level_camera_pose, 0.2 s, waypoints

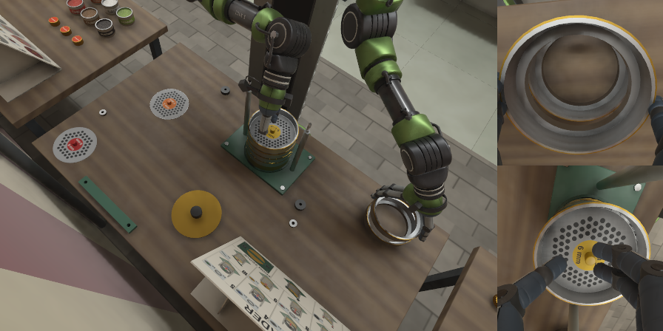R 88 676 478, 2 100 3, 33 -4 94, 26, tips 0 -22 146, 12 21 147, -12 20 147. L 445 770 264, 0 100 0, 63 0 -78, 126, tips 0 77 144, 12 -77 144, -12 -77 144. Base. Camera 851, 5 89 46, 100 -6 0
R522669370502600503533496594026t500500500i500500500m500500500 L611692316500600500563500422126t500500500i500500500m500500500 B500500500

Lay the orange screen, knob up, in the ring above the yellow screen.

R499666370504600505560494580025i500501500 L592682318500600500563500423123t500483505i500513505m500513505 B500501500
